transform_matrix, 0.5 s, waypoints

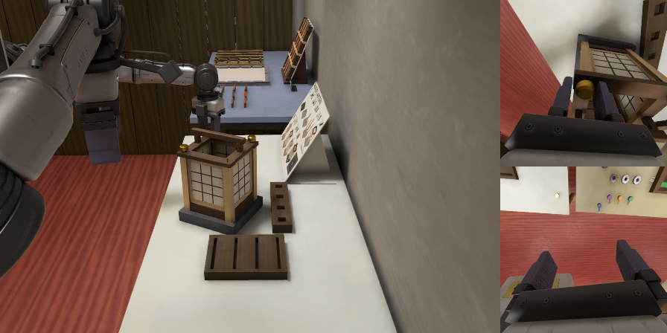R 319 -227 590, 0 0 -100, 9 -100 0, 94. L 505 581 268, -1 0 -100, 79 -61 0, 35. Base. Camera 435 -863 854, 12 88 -45, 99 -15 -2
right matrix: 0.996 0.093 -0.002 0.319 0.093 -0.996 -0.002 -0.227 -0.002 0.002 -1.000 0.590; gripper: 0.094
left matrix: 0.610 0.792 -0.005 0.505 0.792 -0.610 -0.005 0.581 -0.007 -0.001 -1.000 0.268; gripper: 0.035
base: 0.000 0.000 0.000

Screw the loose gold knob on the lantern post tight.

left matrix: -0.448 0.894 0.003 0.509 0.894 0.448 -0.006 0.583 -0.007 0.000 -1.000 0.270
